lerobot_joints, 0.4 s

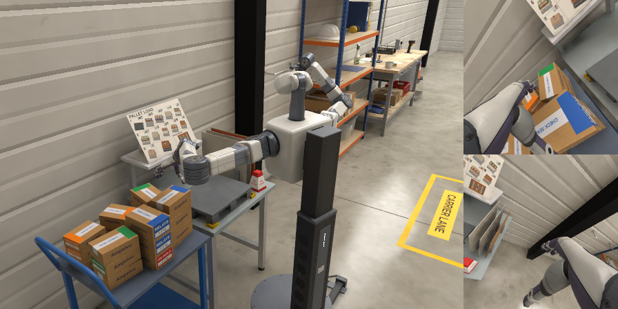R joints 92 72 -45 99 -99 103 -158, 489 -428 603, 0 0 -100, 100 0 0, 96, tips 15 -12 123, 21 106 124, 4 106 125, -13 107 122, -28 104 102. L joints 73 99 -80 128 55 -67 56, 417 466 324, -6 10 -99, -94 -34 2, 96, tips 15 28 114, 21 -121 114, 4 -122 116, -13 -122 112, -29 -118 91. Torso joints 743. Base. Camera -1047 1265 1202, 71 -57 -41, -63 -78 -1
{"right_j1.pos": 92.2, "right_j2.pos": 71.6, "right_j3.pos": -44.7, "right_j4.pos": 99.0, "right_j5.pos": -98.6, "right_j6.pos": 103.2, "right_j7.pos": -157.7, "right_grip.pos": 100, "right_thumb_x.pos": 14.9, "right_thumb_y.pos": -12.0, "right_thumb_z.pos": 123.1, "right_index_x.pos": 21.1, "right_index_y.pos": 105.6, "right_index_z.pos": 124.2, "right_middle_x.pos": 3.9, "right_middle_y.pos": 106.3, "right_middle_z.pos": 125.3, "right_ring_x.pos": -12.5, "right_ring_y.pos": 106.7, "right_ring_z.pos": 121.6, "right_little_x.pos": -28.1, "right_little_y.pos": 104.4, "right_little_z.pos": 102.2, "left_j1.pos": 73.3, "left_j2.pos": 99.0, "left_j3.pos": -79.5, "left_j4.pos": 128.2, "left_j5.pos": 54.9, "left_j6.pos": -66.7, "left_j7.pos": 56.3, "left_grip.pos": 100, "left_thumb_x.pos": 15.1, "left_thumb_y.pos": 27.7, "left_thumb_z.pos": 113.9, "left_index_x.pos": 20.8, "left_index_y.pos": -121.3, "left_index_z.pos": 114.3, "left_middle_x.pos": 3.9, "left_middle_y.pos": -121.7, "left_middle_z.pos": 115.6, "left_ring_x.pos": -12.5, "left_ring_y.pos": -122.4, "left_ring_z.pos": 111.8, "left_little_x.pos": -28.9, "left_little_y.pos": -118.2, "left_little_z.pos": 90.9, "t1.pos": 743.5, "forward.pos": 0.0, "left.pos": 0.0, "turn_left.pos": 0.0}

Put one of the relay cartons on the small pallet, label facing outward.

{"right_j1.pos": 92.2, "right_j2.pos": 71.6, "right_j3.pos": -44.7, "right_j4.pos": 99.0, "right_j5.pos": -98.6, "right_j6.pos": 103.3, "right_j7.pos": -157.7, "right_grip.pos": 100, "right_thumb_x.pos": 14.9, "right_thumb_y.pos": -12.0, "right_thumb_z.pos": 123.1, "right_index_x.pos": 21.1, "right_index_y.pos": 105.6, "right_index_z.pos": 124.3, "right_middle_x.pos": 3.9, "right_middle_y.pos": 106.3, "right_middle_z.pos": 125.3, "right_ring_x.pos": -12.6, "right_ring_y.pos": 106.7, "right_ring_z.pos": 121.6, "right_little_x.pos": -28.1, "right_little_y.pos": 104.3, "right_little_z.pos": 102.2, "left_j1.pos": 75.1, "left_j2.pos": 101.8, "left_j3.pos": -86.9, "left_j4.pos": 127.8, "left_j5.pos": 50.8, "left_j6.pos": -61.5, "left_j7.pos": 56.8, "left_grip.pos": 100, "left_thumb_x.pos": 15.1, "left_thumb_y.pos": 28.2, "left_thumb_z.pos": 114.1, "left_index_x.pos": 20.8, "left_index_y.pos": -121.3, "left_index_z.pos": 114.8, "left_middle_x.pos": 3.9, "left_middle_y.pos": -122.0, "left_middle_z.pos": 115.6, "left_ring_x.pos": -12.6, "left_ring_y.pos": -122.1, "left_ring_z.pos": 111.6, "left_little_x.pos": -29.0, "left_little_y.pos": -118.8, "left_little_z.pos": 91.2, "t1.pos": 743.5, "forward.pos": -0.1, "left.pos": 0.2, "turn_left.pos": 0.0}
